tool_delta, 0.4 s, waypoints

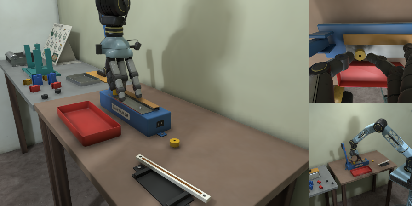R -133 256 817, -1 100 0, 56 0 -83, 28, tips 0 -27 175, 30 103 173, 0 24 177, -30 103 173. Camera 355, 0 36 93, 100 -1 0

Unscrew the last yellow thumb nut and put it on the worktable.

R500498502500500594496t500503501i500522484m500498501r500522483
